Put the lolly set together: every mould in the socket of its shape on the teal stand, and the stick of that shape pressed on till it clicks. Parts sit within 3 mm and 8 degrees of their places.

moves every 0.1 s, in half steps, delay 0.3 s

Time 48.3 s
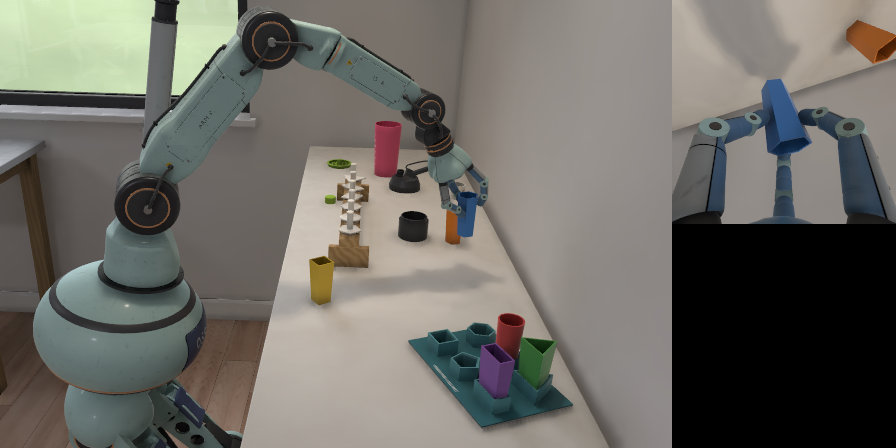C522 R577622582549586513560456567038t500473646i524513646m477513646e471533554

R493496391498518501500
R493498391498518501500
R493498393498520501500
R493498391499520503500
R493498393499518503500
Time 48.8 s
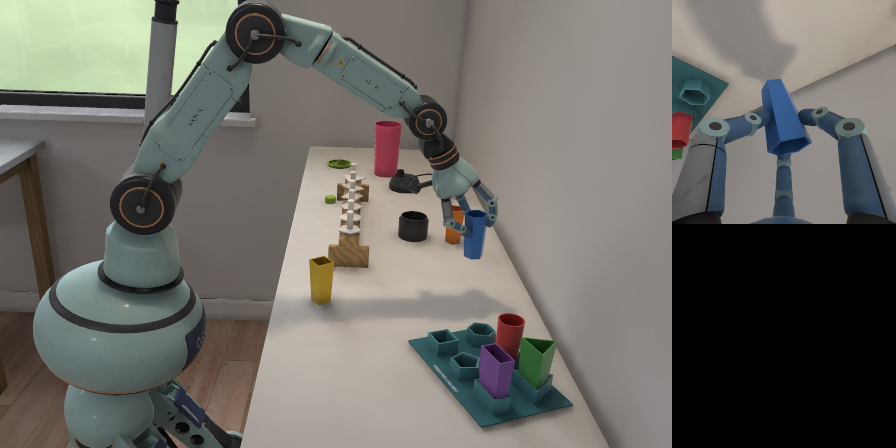C522 R575621552549587504571457555038t500473646i524513646m477513646e467529545

R496498399500518500500
R497498407500518500500
R496498427498514501500
R497500448498510501500
R498500473
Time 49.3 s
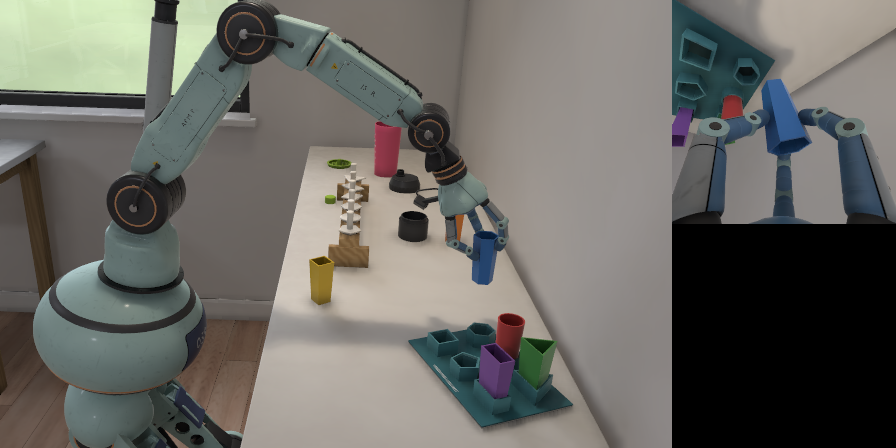C522 R574621523549587496580457542038t500473646i524513646m477513646e466529537

hold
R500498500
hold
R500500500
hold
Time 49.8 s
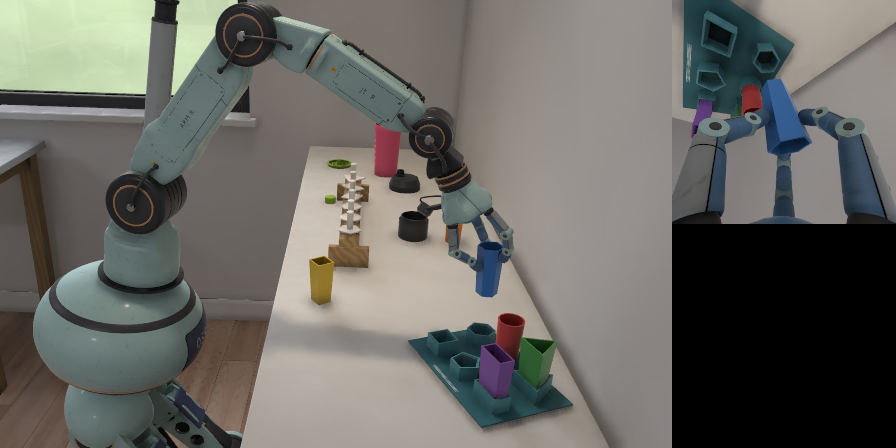C522 R573621513548588493583458537038t500473646i524513646m477513646e466529534

R500510500
R500528500
R503550501501500502500
R503570501
R500572500
R500558500
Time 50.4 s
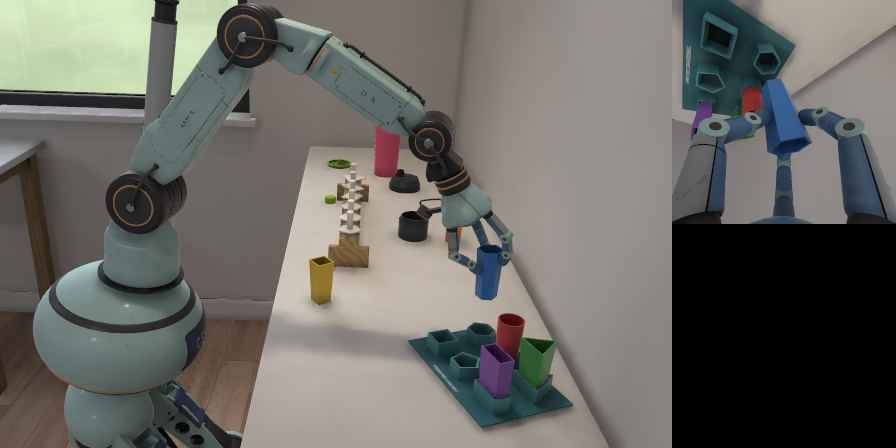C522 R573623513548588492583458537038t500473646i524513646m477513646e467530534

R500546500498500501500
R498540501
R498538501
R500532500
R500524500
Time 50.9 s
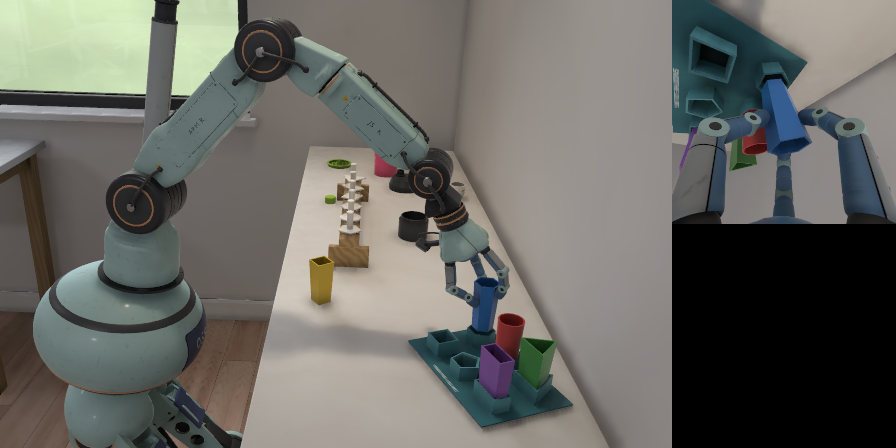C522 R573640513547588492583459537038t500473646i524513646m477513646e475536533

R500512500
hold
hold
Rt500508497i488493495m511495496
Rt500503499i496497499m504498499
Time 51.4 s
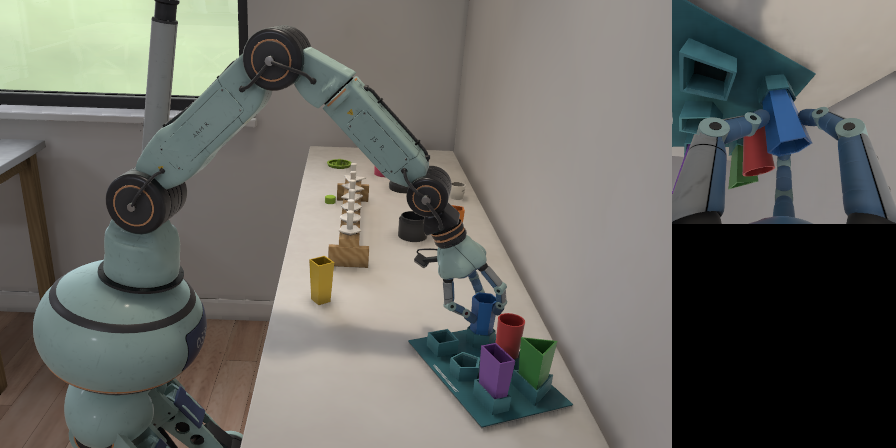C522 R573647513547588492583459537038t500473646i524513646m477513646e478538532

Rt500499500i501500500m499500500
Rt500497500i503501500m497501500
Rt500495500i504502500m496502500
Rt500490500i507504500m492505500
Rt500493500m494504500
hold
R500496500
R500478500
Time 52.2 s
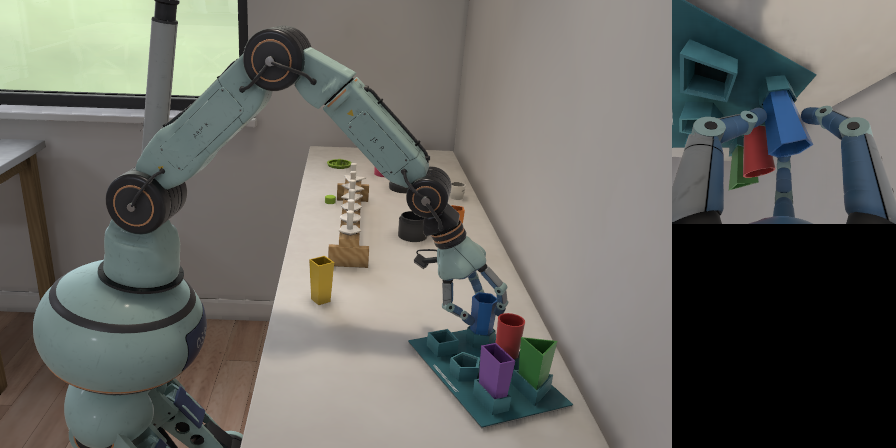C522 R573648513547588492583459537049t500467646i528516646m472516646e478539532

R501458502t500493500i506504500m494503500
R500440506t500488500i510506500m490506500
R501430515500498500500
R502448538500494500500
R505476562498490501500
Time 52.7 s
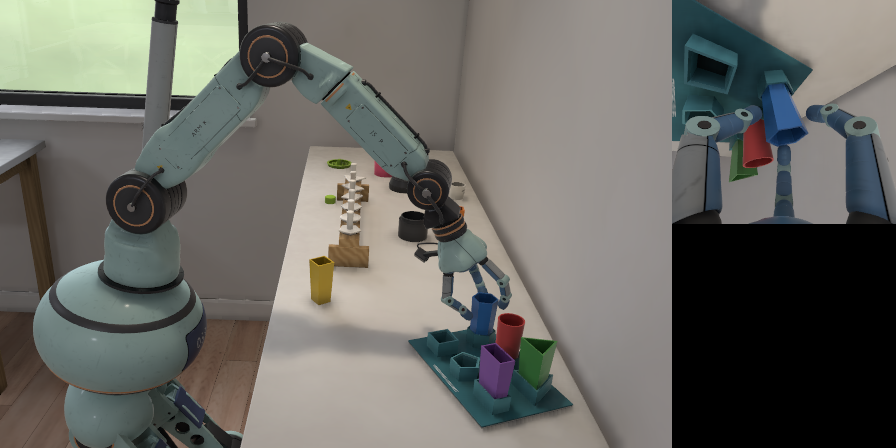C522 R573643514547588492583459537060t500462646i533519646m467519646e476537533

R508492587496486501500
R507500602496484501500
R505504607496484501500
R505504609496482501500
R506504611496482500500
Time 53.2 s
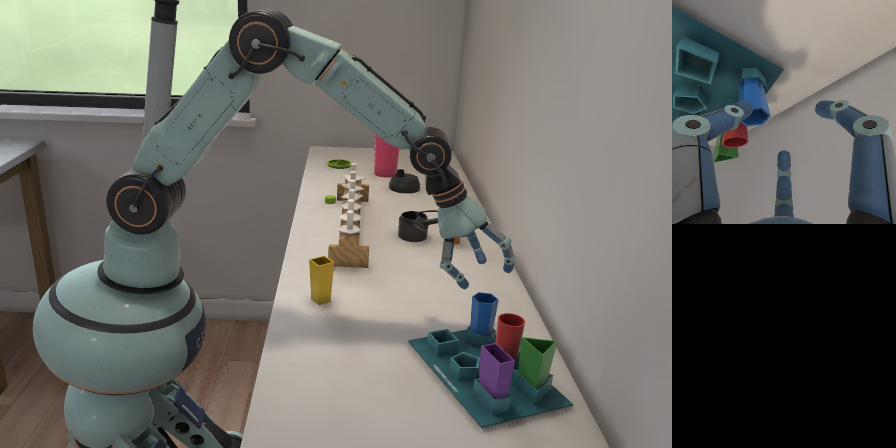C522 R574632527547588494580460544080t500451646i542524646m458524646e471532538

R506502611496482500500
R506502611496482501500
R505504609498484501500
R507504609497484499500
R507504609496482500500
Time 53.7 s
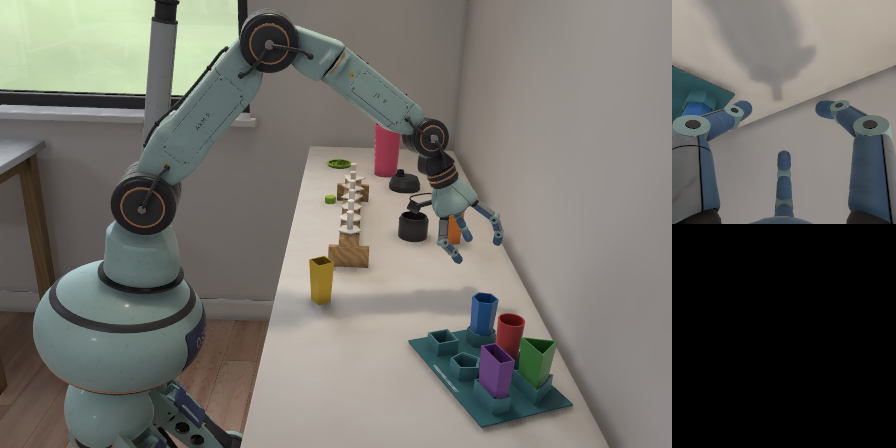C522 R576632557547588498572463558081t500451646i542524646m458524646e472533548

R506504611496482500500
R505504609497482499500
R505504609497482499500
R505504609497482499500
R507504609496482500500
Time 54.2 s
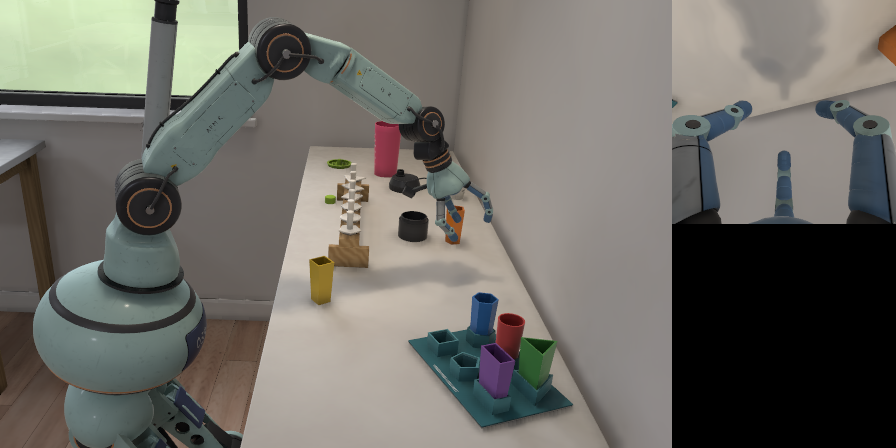C522 R577633588547588501562466571081t500451646i542524646m458524646e476539560

R507504609496482500500
R507504607497484499500
R505504597497484499500
R503502576497488499500
R503502552499492498500
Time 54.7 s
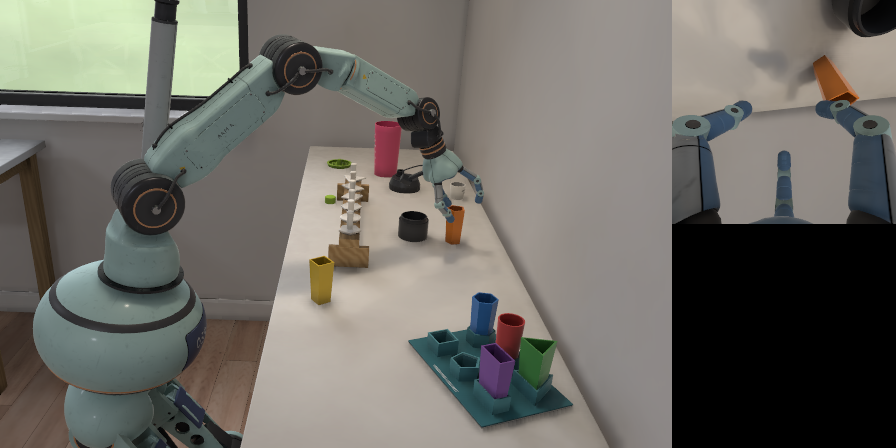C522 R579634619546588506549469581081t500451646i542524646m458524646e480548574

R502500527
R500500506502498499500
hold
hold
R500510500500504500500
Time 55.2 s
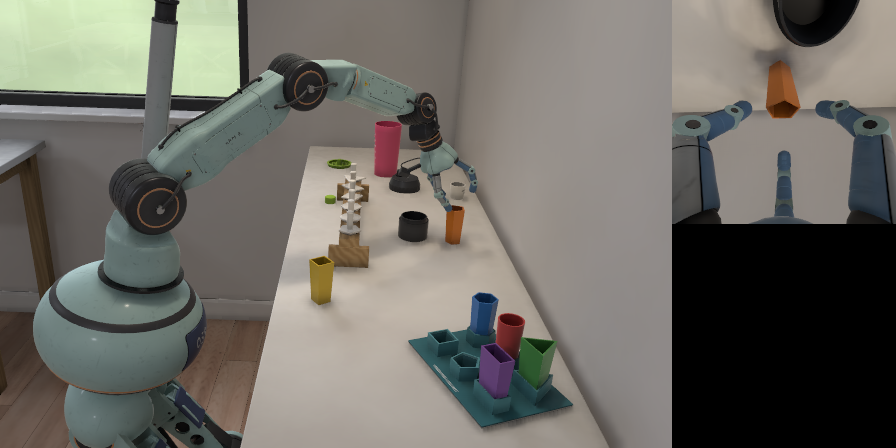C522 R580635637546588508541471586081t500451646i542524646m458524646e483558583

R500524500500510500500
R501542502500510500500
R501556502500508500500i499500500
R500552500t500505500i494497500m506497500
R499538498t500504500i497498500m503498500
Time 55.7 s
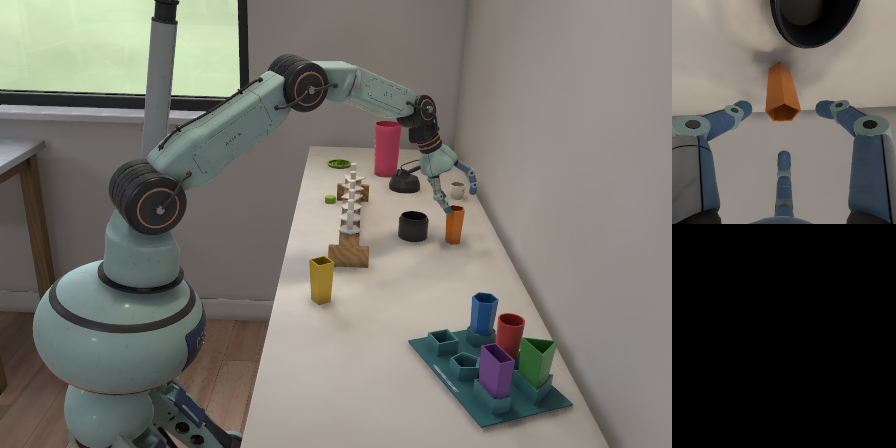C522 R580637636547588507544470585081t500451646i542524646m458524646e483558584

R499520498t500505500i494496499m507496499
Rt500500501i500499500m500499500
Ri501500500m499500500
Rt500505501i496498501m504497501
Rt500512500i490495501m510494501
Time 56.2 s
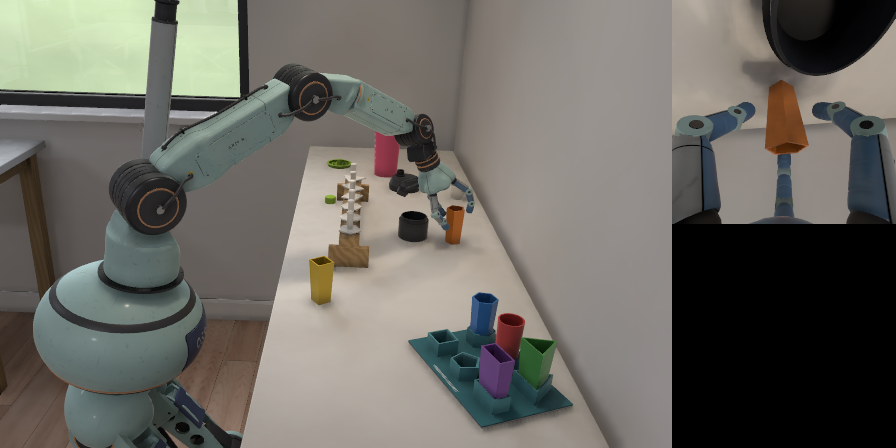C522 R580649636547588506547470583072t500455646i538522646m462522646e485563586

Rt500513499
Rt500513500i489494500m511494500
Rt500503499i497498499m503499499
Rt500506498i492495497m509495497
Rt500502499i498498499m503499499
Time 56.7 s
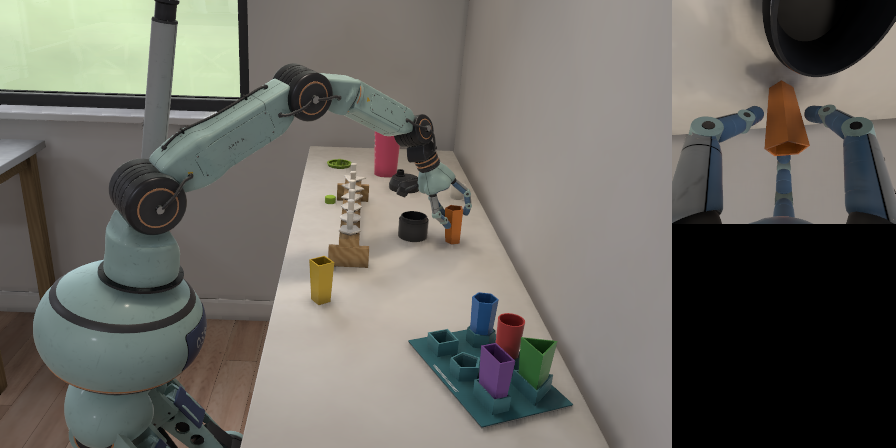C522 R580649636547588506547470583051t500467647i529517647m471516647e485563586

Rt500507499i492495498m508495498
Rt500511497i486493495m513493495
Rt500513496i483491493m516491493
Rm516491493
hold
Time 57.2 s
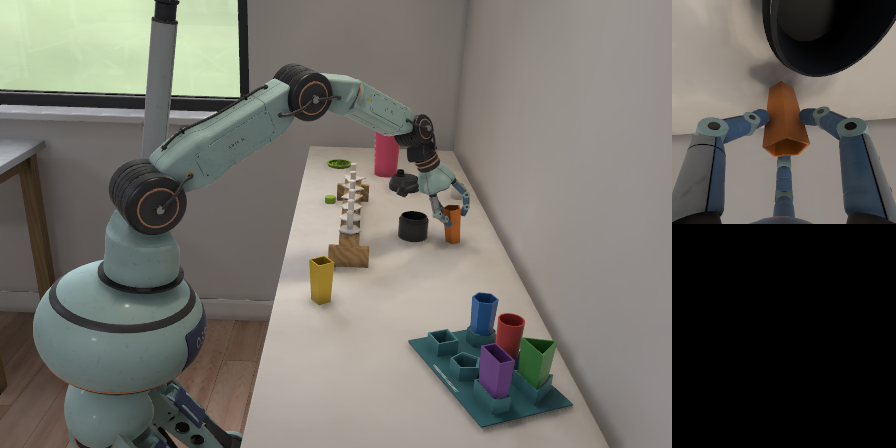C522 R580649636547588506547470583039t500472646i524513646m476514646e485563586

hold
R500480500
R500460496
R499442485
R496438472499502503500
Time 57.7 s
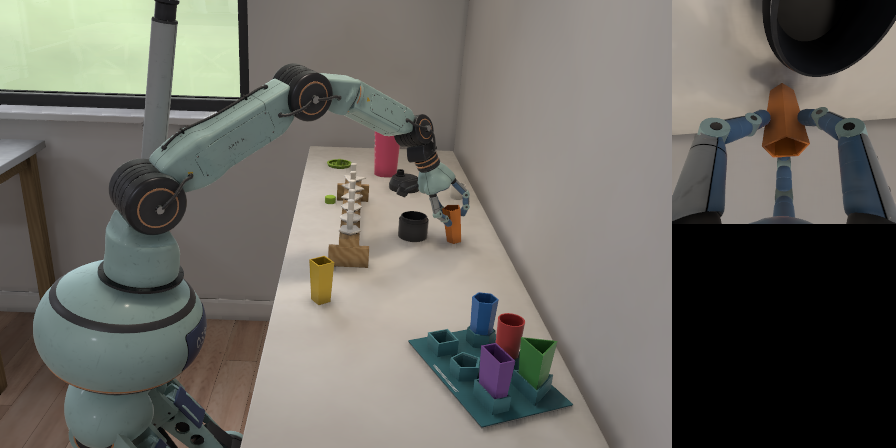C522 R580648636547588506547470583037t500474646i523513646m477513646e485563586

R494452451
R491474433501502502500
R491484414501504504500
R489484404500506504500
R488484395500504504500
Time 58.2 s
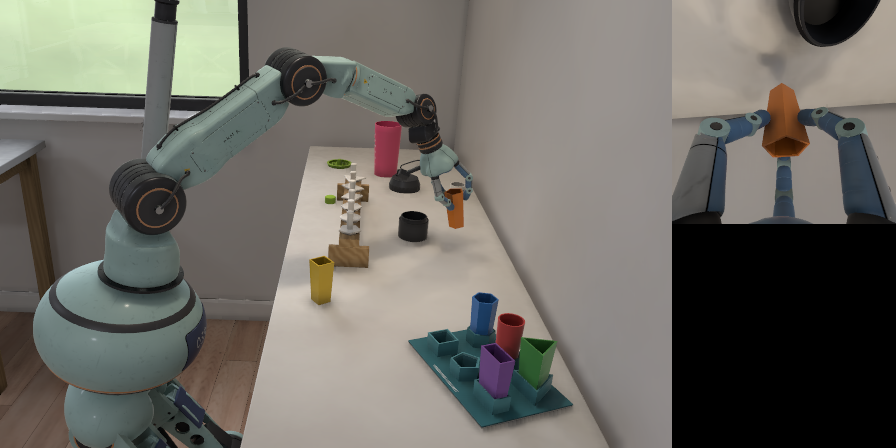C522 R579635628546589505548471583037t500474646i523513646m477513646e482554581

R488486395500504504500
R486486396500506504500t500512495i484493493m515491494
R486486396500506504500
R487486394500504504500
R488486395500504504500
